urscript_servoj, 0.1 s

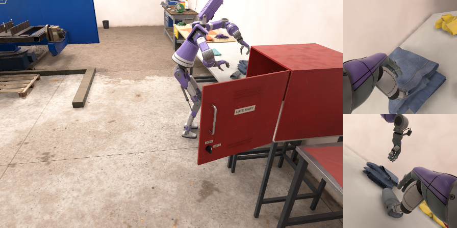R joints 79 69 -125 140 -65 -58 112, 334 -112 906, 55 32 -77, 67 38 64, 41, tips 15 19 124, 21 75 125, 4 75 125, -13 76 122. L joints 124 42 -109 112 55 -67 83, 539 122 1002, 0 0 -100, -100 -5 0, 41, tips 15 -19 124, 21 -75 125, 4 -75 125, -13 -76 122. Torso joints 459. Base. Camera 172 -2582 1742, -14 86 -50, 99 16 0
servoj([1.3731, 1.2093, -2.1755, 2.4377, -1.1284, -1.0167, 1.9624]) # right
rq_move(146) # right
set_thumb([0.015, 0.019, 0.124]) # right
set_index([0.021, 0.075, 0.125]) # right
set_middle([0.004, 0.075, 0.125]) # right
set_ring([-0.013, 0.076, 0.122]) # right
servoj([2.1619, 0.7360, -1.9098, 1.9566, 0.9636, -1.1745, 1.4572]) # left
rq_move(145) # left
set_thumb([0.015, -0.019, 0.124]) # left
set_index([0.021, -0.075, 0.125]) # left
set_middle([0.004, -0.075, 0.125]) # left
set_ring([-0.013, -0.076, 0.122]) # left
set_torso([0.459])
set_base([0.000, 0.000, 0.0000])

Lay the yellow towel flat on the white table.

servoj([1.3722, 1.2095, -2.1759, 2.4383, -1.1297, -1.0177, 1.9625]) # right
set_thumb([0.015, 0.018, 0.124]) # right
servoj([2.1623, 0.7372, -1.9097, 1.9586, 0.9634, -1.1748, 1.4579]) # left
set_base([0.002, -0.008, -0.0046])
